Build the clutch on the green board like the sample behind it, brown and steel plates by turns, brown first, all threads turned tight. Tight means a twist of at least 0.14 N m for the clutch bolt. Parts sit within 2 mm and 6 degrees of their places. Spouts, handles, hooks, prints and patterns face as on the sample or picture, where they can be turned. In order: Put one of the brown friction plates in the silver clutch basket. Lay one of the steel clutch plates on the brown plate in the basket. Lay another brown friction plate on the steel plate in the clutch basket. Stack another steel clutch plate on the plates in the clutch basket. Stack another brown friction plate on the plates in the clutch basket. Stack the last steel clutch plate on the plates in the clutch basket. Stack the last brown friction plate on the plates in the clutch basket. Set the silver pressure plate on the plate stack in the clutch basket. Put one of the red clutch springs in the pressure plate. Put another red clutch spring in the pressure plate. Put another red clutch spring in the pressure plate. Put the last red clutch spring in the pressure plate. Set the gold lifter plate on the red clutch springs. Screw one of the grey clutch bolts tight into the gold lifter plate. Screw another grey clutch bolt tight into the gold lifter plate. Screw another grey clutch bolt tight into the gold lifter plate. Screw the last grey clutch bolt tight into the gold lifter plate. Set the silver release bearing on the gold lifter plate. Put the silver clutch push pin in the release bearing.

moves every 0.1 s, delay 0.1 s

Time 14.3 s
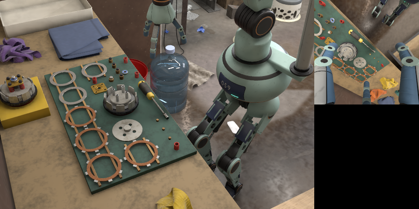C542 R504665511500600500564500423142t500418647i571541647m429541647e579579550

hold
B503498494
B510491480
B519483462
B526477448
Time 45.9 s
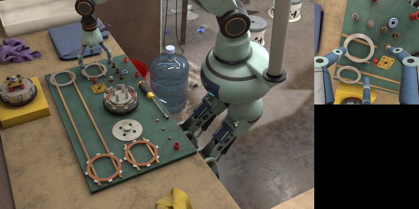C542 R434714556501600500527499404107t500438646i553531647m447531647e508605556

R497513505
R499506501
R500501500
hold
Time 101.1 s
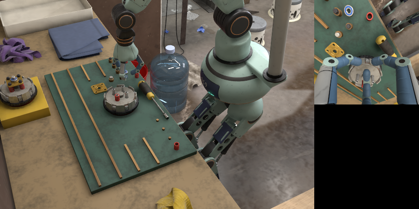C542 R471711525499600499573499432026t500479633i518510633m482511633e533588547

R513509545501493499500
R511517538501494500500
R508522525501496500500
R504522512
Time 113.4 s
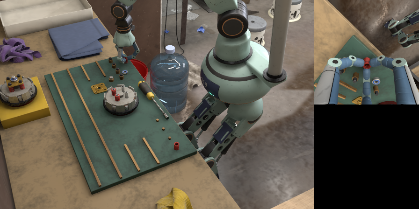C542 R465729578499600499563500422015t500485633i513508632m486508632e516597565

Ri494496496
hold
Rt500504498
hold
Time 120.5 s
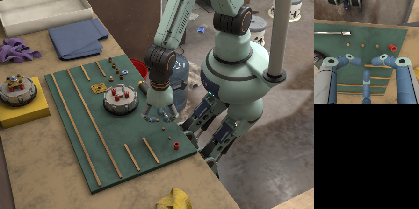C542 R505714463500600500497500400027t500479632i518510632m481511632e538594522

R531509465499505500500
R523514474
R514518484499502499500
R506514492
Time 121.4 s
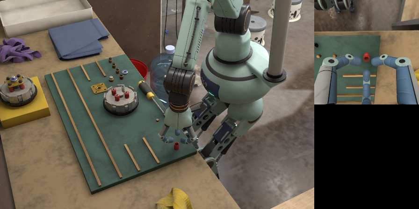C542 R518722449501600499490499400027t500479632i518510632m481511632e541601510

hold
R499506500
R499512500500501500500
R500516500
R500517500
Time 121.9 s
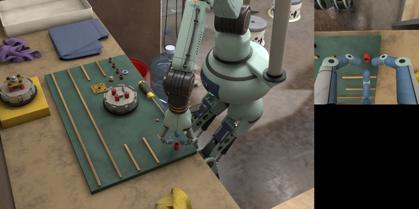C542 R518723449501600499490499401027t500479632i518510632m481511632e540602509

R500513500
R500506500
hold
R500500500
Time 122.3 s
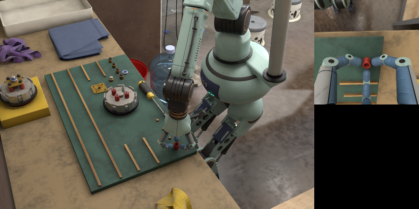C542 R518729449501600499489499401027t500479632i518510632m481511632e539604507

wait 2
Rt500505500i496498500m504498500
hold
Ri496498500m504498500
Rt500503500i496498500m504498500
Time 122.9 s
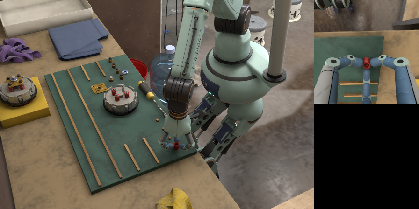C542 R518729449501600499489499401019t500483632i515509632m484509632e539604507

Rt500503500i496498500m504498500
Rt500504500i498499500m504498500
Rt500500499i499499499m501499499
Rt500501498i496497497m504498497
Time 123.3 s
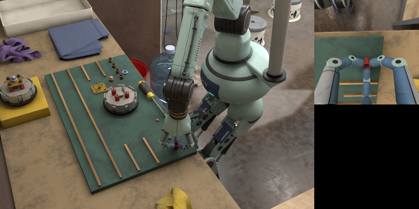C542 R518729449501600499489499401015t500485633i513508633m486508633e539604507

Rt500503497i493496495m506496495
Rt500503498i495498497m504497497
hold
hold
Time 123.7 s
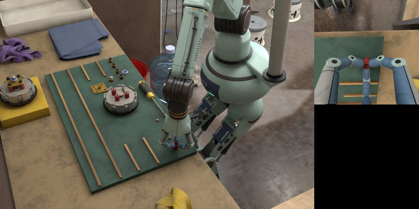C542 R518729449501600499489499401014t500485632i513507632m487507632e539604507

R500494500
R500486500
R499476502
R497468504
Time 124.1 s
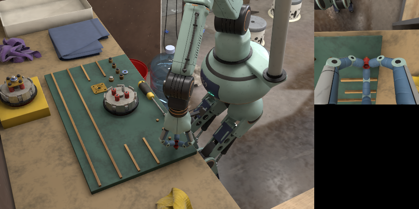C542 R518727449501600499489499401014t500485632i512507632m487507632e540603508

R493465509500501500500
R487467516500502500500
R479474526501503500500
R473483534501504500500
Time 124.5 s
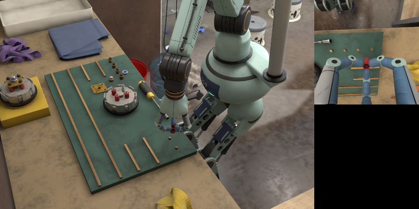C542 R513711454500600499487499401014t500485632i512507632m487507632e542596517

R469492538500505500500
R467497541500505500500
R467499542501505501500
R467499541501505501500
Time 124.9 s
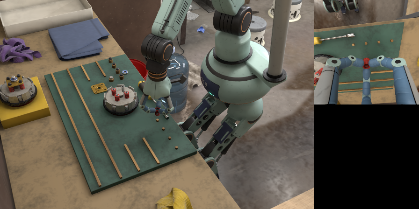C542 R500708471500600499480499402014t500485632i512507632m487507632e540591527

R467499541501505500500t500503498i495497497m504498497
R466499542501505500500i496498497
R467499542501505501500i495497497
R467499542500505501500i496498497m503498498
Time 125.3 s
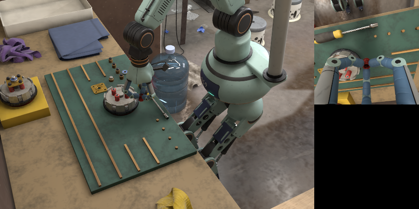C542 R485707489500600499473499404014t500485632i513507632m487507631e536590534

R468499540500505500500i495497497m504497498
R469500537501505500500t500504498i494497496m505497497
R475502530501503501500t500503498i495497497m504497498
R482504522501502501500t500503499i496498498m503498498
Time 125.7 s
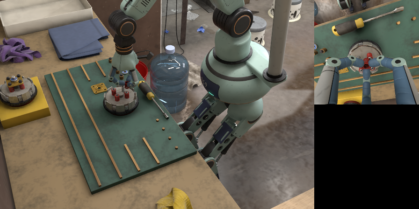C542 R471707506500600499466499406013t500485632i512506632m487507632e532590540

R491504512t500502499
R497502503500501500500
R500501499
hold
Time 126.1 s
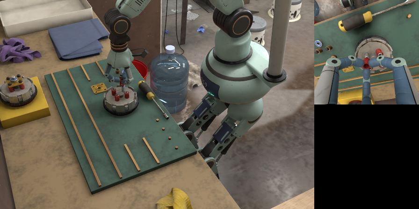C542 R468708511500600499464499407014t500485632i513507632m487507632e529591541

hold
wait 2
R501503500
R502505501
R502507501
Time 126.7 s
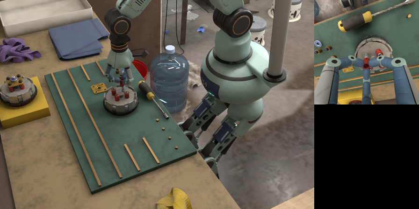C542 R468709511500600499464499407014t500485632i513507632m487507632e529591541

R501509500
R500509500
R500509500
R500509500
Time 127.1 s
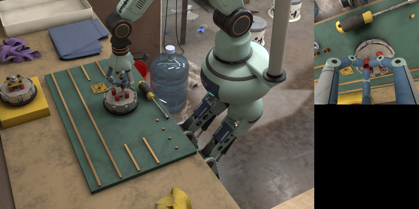C542 R468712511500600499464499407014t500485632i513507632m487507632e528592540

R500508500
R500506500t500503498i496498497
Ri495498497m504497498
Rt500504498i494497496m505496497
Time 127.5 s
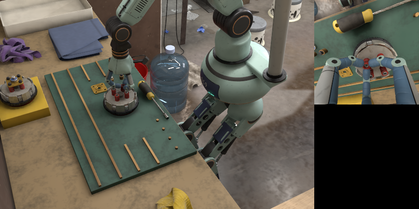C542 R468716511500600499464499407014t500485632i512507632m487507632e526594540

Rt500502499i496498498m503497498
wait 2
Rt500501500i498499499m502499499
Rt500501500i499500500m501500500
Rt500498500i502501500m498501500
Rt500497500i503501500m497501500
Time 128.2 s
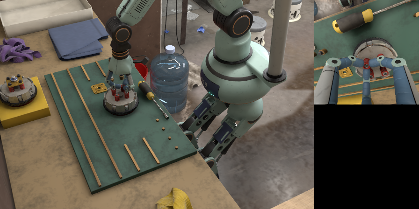C542 R468716511500600499464499407015t500485632i513507632m486508632e526594540

Ri502501499
hold
Rt500499500i502501500
Rt500499500m500501500
Rt500499501i502501501
hold
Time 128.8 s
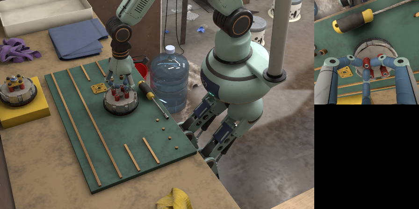C542 R468716511500600499464499407022t500481632i516509632m483509632e526594540

hold
R500495500t500492500i506504500m494504500
R498490502
R488489509t500494500
R476491516
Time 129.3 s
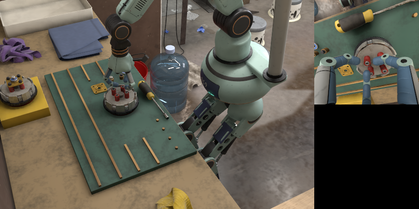C542 R467713512500600499464499407034t500474633i521512632m479513632e527593540

R467495523
R463498526
R461502527
R463506526
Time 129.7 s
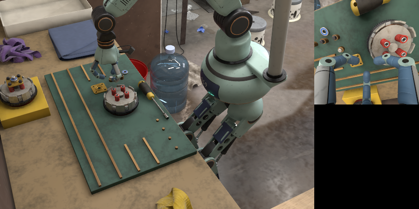C542 R453711522500600499464499407037t500473633i523513632m478513632e521596543

R471516521
R480525515
R488527508
R495523502
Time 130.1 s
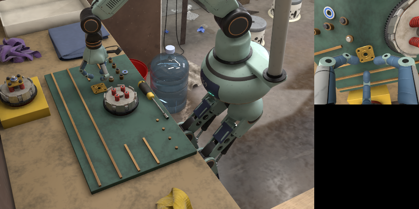C542 R441719530500600499464499407037t500473633i523513632m477513632e511604545

R499515500
R501506500
hold
hold
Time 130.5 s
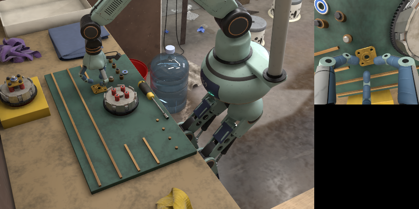C542 R441724530500600499464499407037t500473633i523513632m477513632e508607545

hold
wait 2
R500506499
R499512499500501500500
R499517499
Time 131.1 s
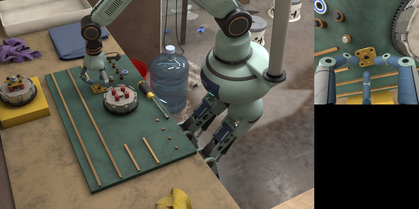C542 R441726530500600499464499407037t500473633i523513632m477513632e507608545

R500517500
R500512500
R500506500
hold
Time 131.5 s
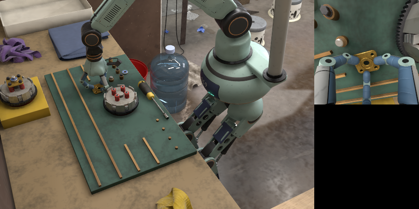C542 R441732530500600499464499407037t500473633i523513632m477513632e505611544

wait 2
Rt500506500i496498500m504497500
hold
Rt500505500i496498500
Rt500499500i496497500m504498500
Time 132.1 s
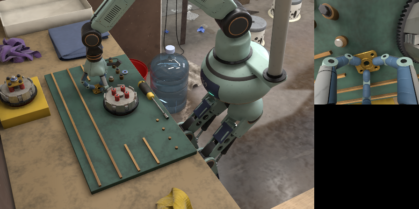C542 R441732530500600499464499407029t500478633i520511632m480511632e505611544

Ri496497500m504498500
Rt500499500i500499500m500501500
Rt500502499i497499498m503499498
Rt500504498i495498497m504498497
hold
Ri495497497m505497497
hold
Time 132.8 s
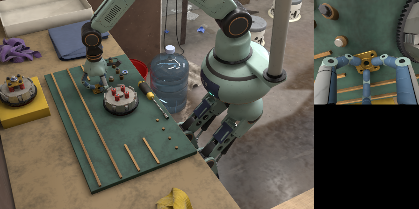C542 R441732530500600499464499407027t500478632i518510633m482510632e505611544

hold
R500495500
R500488500
R501479499
R502471499
R504466496t500504498i494497497m506497497
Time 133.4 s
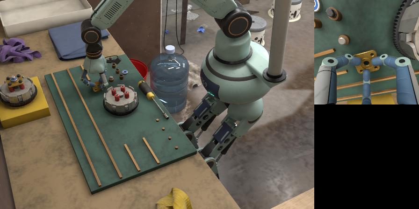C542 R441727530500600499464499407027t500478632i518510633m482510632e507609545

R507466493i493497496m506497496
R514471485t500505497i493496496m507496496
R522476478
R529485471
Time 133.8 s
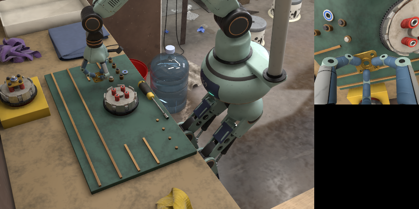C542 R444713526499600499464499407027t500478632i518510633m482510632e514601545

R532493467
R533498466
R531499468500500500500
R525501474
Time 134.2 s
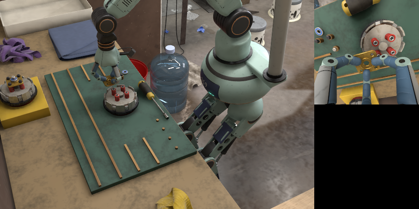C542 R458709512499600500464499407027t500478632i518510633m482510632e523595541

R517502482
R509503491
R502502497
R500501500
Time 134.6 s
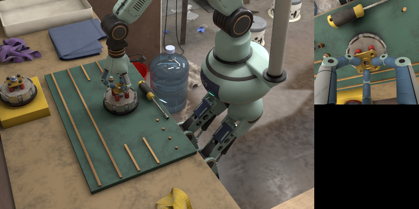C542 R466710504499600500464499407027t500478632i518510633m482510632e527594538

hold
hold
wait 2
R499502501
R499504501
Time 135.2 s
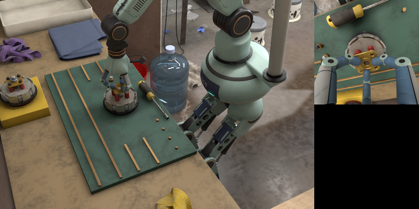C542 R466710504499600499464499407027t500478632i518510633m482510632e527594538

R499505500
R500505500
R500503500
R500501500
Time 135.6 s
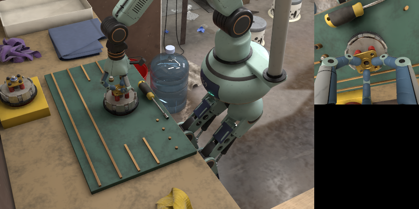C542 R465712504499600499464499407027t500478632i518510633m482510632e525595537

hold
R500500500
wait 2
Rt500502499i496498498m504498498
Rt500500499i499500500m501500500
Rt500498500i502501500m498501500
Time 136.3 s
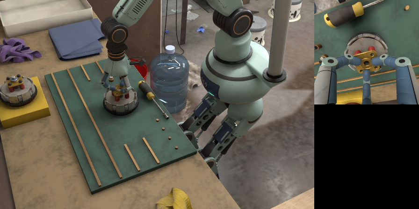C542 R465713504499600499464499407027t500478632i518510633m482510633e525595537

Rt500496500i503502500m497502500
Rt500497500i504502500m496502500
hold
Ri501501500
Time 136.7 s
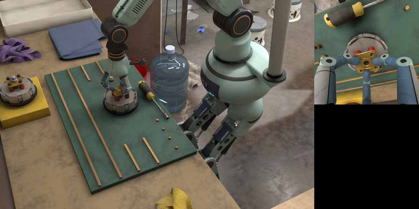C542 R465713504499600499464499407033t500475632i521511633m480512633e525595537

hold
Rt500500501
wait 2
R500495502t500505500i495498500m505497500
R500490506500501500500
R499490521500504500500t500505500i495497500
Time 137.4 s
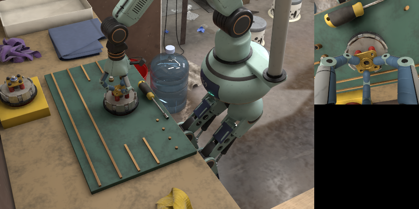C542 R465712505499600499464499407033t500475633i521512633m479512633e526594538

R498495537500507500500t500504500i496497500m504498500
R497498549500508500500t500503500
R497500553500509500500t500499499i499499499m501499499
R497500554500509500500t500502499i496498498m504497498
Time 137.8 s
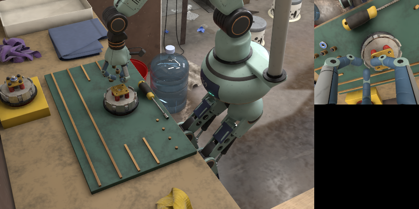C542 R464709519499600499456499410021t500481633i516509633m484509633e528591544

R497503553501509500500t500499500i499500500m501500500
R497511546501508500500t500502499i497499499m503499499
R498520538501506500500t500504498i495497497m505498497
R498525523501504500500t500501501i501501501m499500501
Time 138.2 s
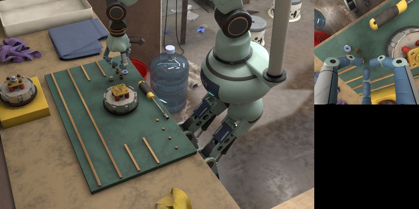C542 R463711541499600499444499417017t500482632i513508632m486508632e528590551

R499526511t500500501
R500517503i504502502
hold
R500501499
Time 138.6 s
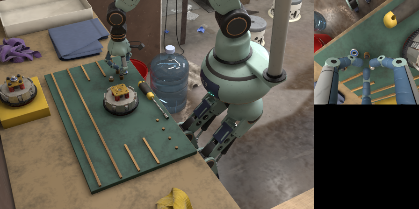C542 R462721548499600500441499419017t500483632i514508632m486508633e522594552

hold
hold
R500500500
hold
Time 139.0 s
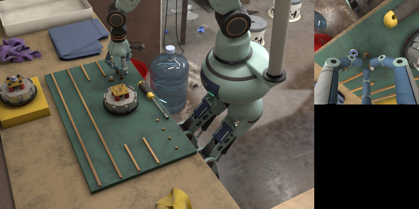C542 R462721548499600500441499419018t500483632i515509632m486508633e522594552

hold
R500506500
R500512500
R500516500
R500517500
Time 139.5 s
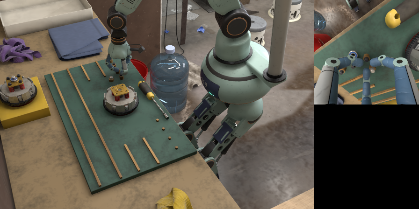C542 R462725548499600500441499419018t500483632i515509632m486508633e520595552

R500512500
R500505500
hold
hold
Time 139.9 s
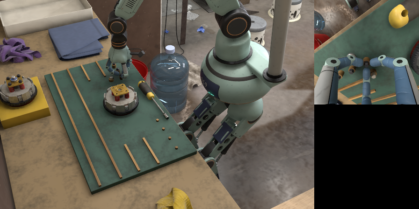C542 R463729548499600500441499419018t500483632i515509632m486508633e517597552

hold
Rt500505500i496498500m505498500
hold
Rt500505500i496498500m505497500
Rt500504500i496497500m505497499
Rt500504500i496497500m505497499
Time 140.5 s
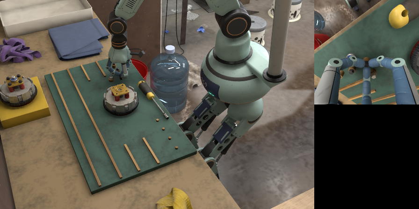C542 R463729548499600500441499419009t500488632i511507633m490506633e517597552

Rt500500499i499499499m501499499
R500501500t500501498i496498496m504497496
Rt500504496i493497494m507496494
Ri493496494
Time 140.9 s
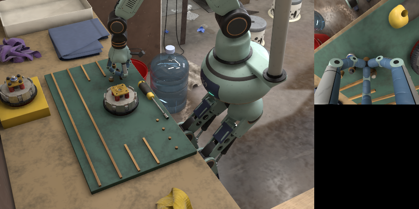C542 R463729548499600500441499419007t500488632i511506633m491505633e517597552

hold
hold
R501495500
R501488500t500504498
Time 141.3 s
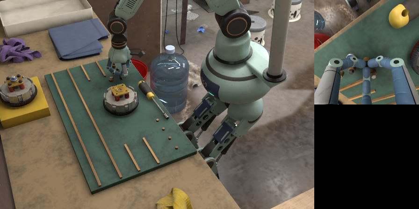C542 R462729548499600500441499419007t500489632i511506632m491505633e517597552

R500479500
R500472500
R500468499500499500500
R500467497500495500500
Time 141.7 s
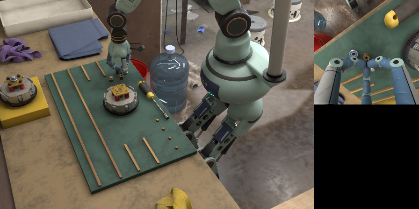C542 R463721548499600500441499419005t500489632i510505631m492505632e522593552

R501467492500485500500
R502471486500475499500
R503482480500466499500
R502493478500461500500i494497496m507496495
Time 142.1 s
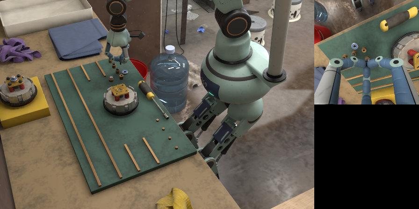C542 R463707544499600500460499409005t500489632i510505631m492505632e530588552

R502499477500460500500
R503499477500459499500
R504499477500459499500
R503499476500459500500
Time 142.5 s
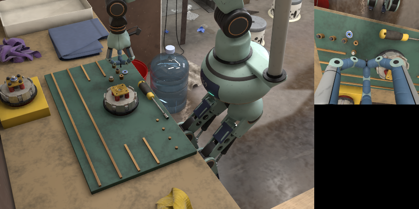C542 R464705534500600500518500402005t500489632i510505631m492505632e532588550

R503499477500459500500
R503499477499459500500
R503499477499459500500
R503499477500459500500
